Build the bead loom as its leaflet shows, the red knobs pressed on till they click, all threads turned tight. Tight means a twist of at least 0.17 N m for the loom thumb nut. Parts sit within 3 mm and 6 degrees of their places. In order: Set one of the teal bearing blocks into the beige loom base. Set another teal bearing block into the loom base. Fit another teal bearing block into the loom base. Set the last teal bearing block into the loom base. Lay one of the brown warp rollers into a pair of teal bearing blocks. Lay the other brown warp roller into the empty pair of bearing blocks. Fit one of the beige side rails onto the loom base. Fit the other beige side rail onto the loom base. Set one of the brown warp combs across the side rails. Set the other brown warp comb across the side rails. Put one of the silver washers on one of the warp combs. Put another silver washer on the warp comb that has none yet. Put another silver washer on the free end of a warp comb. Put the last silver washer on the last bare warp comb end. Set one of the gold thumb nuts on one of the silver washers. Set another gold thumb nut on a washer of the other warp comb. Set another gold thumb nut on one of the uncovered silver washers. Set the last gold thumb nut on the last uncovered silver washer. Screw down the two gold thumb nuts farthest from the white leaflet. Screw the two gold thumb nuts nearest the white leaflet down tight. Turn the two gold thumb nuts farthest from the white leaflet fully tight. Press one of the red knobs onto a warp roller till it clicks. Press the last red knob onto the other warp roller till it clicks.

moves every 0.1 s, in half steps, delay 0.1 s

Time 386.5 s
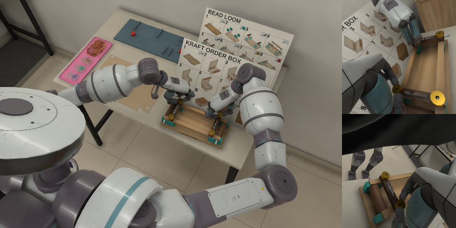C558 R538795431501600502403501477008t524539633i526579634m509554589e565737331 L494796451499600499403499478008t524461633i526421634m509445588e359762426

R504500498498584501500m500500496 L503496501502584499500m500500496
R504500498500594500500t501507497i501495498m500500496 L503496501501592497500m500500496
R503500496503598501500m500500496 L502496499499596498500m500500496
R503498496503598501500i501494499m500500496 L502496499498598501500t500494498i501507498m500500496
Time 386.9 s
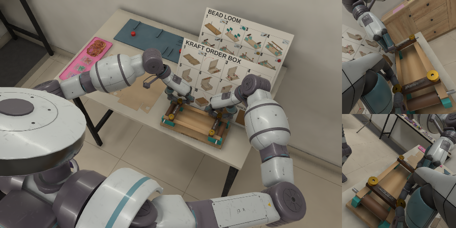C558 R539795430502600500404502526007t524540632i526579634m509554584e569738318 L495796451499600501403499526007t525460632i526421634m509445584e363755433

R503498496503594501500 L504496498498594501500
R501500497503588501500t501505498m500501498 L504496498498588501500t500495499i501506498m500499498
R499500498503574501500t500502499i500497499m500501500 L503498496500574500500t500498499i500503499m500500501
R500498500503558501500t500500499i500500499m500500502 L503498496500558500500t500500499i500500499
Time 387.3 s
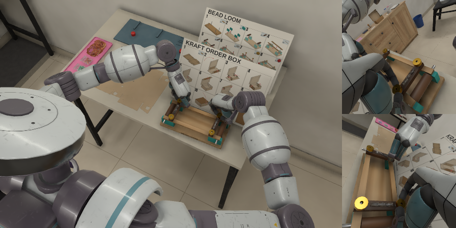C558 R539795430502600499445502584007t524540632i527579634m509555580e572739301 L495796450500600501445499584007t524460633i526420635m509445580e378748438

R500500500503512501500t500499500i500501500 L502498499499510503500t500500499i500499499
R500500500502460499500i500501500 L499498503499460503500t500500499
R500500500502424499500i500501500 L496500502501424502500i500499500
R498500501500412500500 L495500503500412500500i500499500
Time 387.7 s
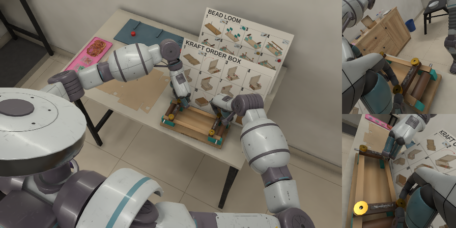C558 R539795430502600500443501582009t524538632i526581635m509554582e572739299 L495796451499600501443499582009t524462633i526419634m509445581e382747439

R496498502500408500500 L495500503499408498500t501500500e413528481
R497498504498406501500i500499499 L496500502499406498500
R497498504498406501500 L497500499501406497500e437552454
R496500502497404499500 L497502499501404497500e457568441
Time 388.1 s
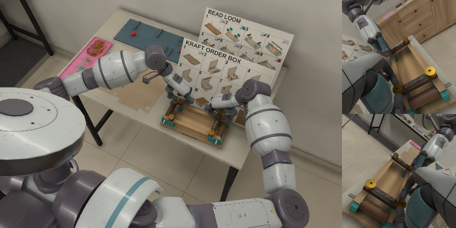C558 R539795430502600502408501539010t524538632i526582634m509554582e571739312 L494796451498600500408498539010t525462632i526418635m509445581e366752435

R496500500497404499500i500499500 L496502497501404497500
R494498501497416499500 L500498500501414497500i500501501
R496498502497450499500 L500498500503448496500
R498498501496480497500i500499500 Li500501500
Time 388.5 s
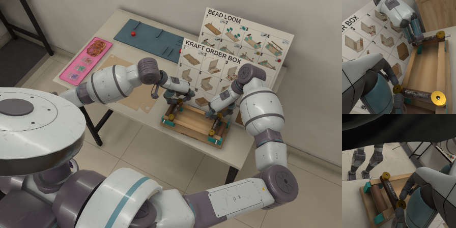C558 R538795430500600502404501472010t524537633i526581634m509554582e566737330 L494796451499600499404499471010t525463633i526419635m509445581e360764425

Lt500499499
R498500501
Rt500499500i500499501m500500511 Lt499501500i500502500m500500512
R498500501500502500500t500501500i500500501m500500510 L499500498500502500500t499499500m500500511
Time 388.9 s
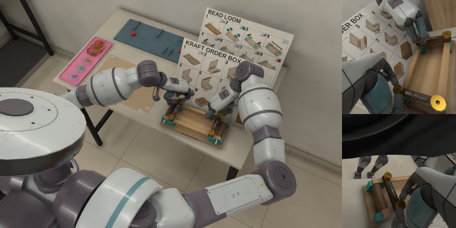C558 R538795430501600501405501468010t524537633i526580634m509554583e565736334 L494796451500600500405500468010t525463632i526419635m509446582e359766423

R500500500500512500500t500504499i500497500m500500504 L499500498500512500500t500496499i501505498m500500504
R503500501500536500500t501508498i501494498m500500496 L499500498500534500500t501492498i501507497m500500496
R503500501500560500500t501508497i501494497 L500500500501558502500
R504500498500580500500t501508497i501493497m500500496 L502498499500580500500i501507497m500500496
